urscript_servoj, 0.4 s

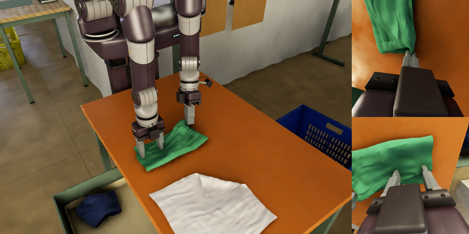R joints -1 58 21 106 2 -6 -1, 369 -187 814, 0 0 -100, -1 -100 0, 60. L joints -35 48 38 104 1 -28 -65, 332 0 829, 25 -16 -96, -95 14 -27, 2. Torso joints 808. Base. Camera 992 -461 1481, -67 41 -62, 54 84 -3
servoj([-0.0095, 1.0134, 0.3695, 1.8515, 0.0384, -0.0986, -0.0220]) # right
rq_move(92) # right
servoj([-0.6128, 0.8330, 0.6677, 1.8221, 0.0159, -0.4833, -1.1409]) # left
rq_move(250) # left
set_torso([0.808])
set_base([0.000, 0.000, 0.0000])

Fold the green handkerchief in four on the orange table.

servoj([-0.0058, 1.0181, 0.3715, 1.8470, 0.0192, -0.1020, -0.0069]) # right
servoj([-0.6102, 0.8440, 0.6845, 1.8176, 0.0184, -0.5302, -1.1461]) # left
rq_move(247) # left
set_base([0.000, 0.000, 0.0001])
